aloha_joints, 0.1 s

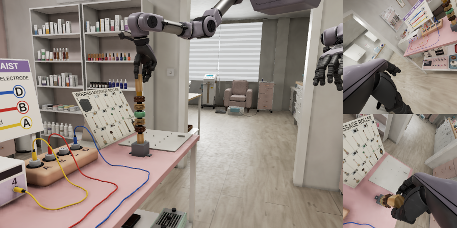R joints 42 0 50 -6 -107 156, 587 -307 1101, 34 14 -93, -86 -36 -37, 30, tips 16 23 124, 23 70 126, 5 67 125, -12 42 56, -28 40 51. L joints -42 14 132 0 -42 0, 292 316 1098, 20 14 -97, -97 19 -17, 96, tips 15 12 123, 26 -105 124, 5 -106 125, -16 -106 122, -40 -102 103. Torso joints 741. Base. Camera 1165 587 1141, -63 -75 -18, -77 64 1
[-0.734, 0.247, 2.303, 0.003, -0.731, 0.000, 1.00, 0.015, 0.012, 0.123, 0.026, -0.105, 0.124, 0.005, -0.106, 0.125, -0.016, -0.106, 0.122, -0.040, -0.102, 0.103, 0.740, -0.003, 0.880, -0.106, -1.864, 2.731, 0.32, 0.016, 0.023, 0.124, 0.023, 0.070, 0.126, 0.005, 0.067, 0.125, -0.012, 0.042, 0.056, -0.028, 0.040, 0.051, 0.741, 0.000, 0.000, 0.000]

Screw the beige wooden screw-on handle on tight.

[-0.735, 0.247, 2.304, 0.003, -0.730, 0.001, 1.00, 0.015, 0.012, 0.123, 0.026, -0.105, 0.124, 0.005, -0.106, 0.125, -0.016, -0.106, 0.122, -0.040, -0.102, 0.103, 0.699, -0.009, 0.934, -0.204, -1.814, 2.295, 0.43, 0.015, 0.017, 0.124, 0.024, 0.076, 0.125, 0.005, 0.075, 0.125, -0.012, 0.041, 0.059, -0.028, 0.039, 0.053, 0.741, 0.000, 0.000, 0.000]
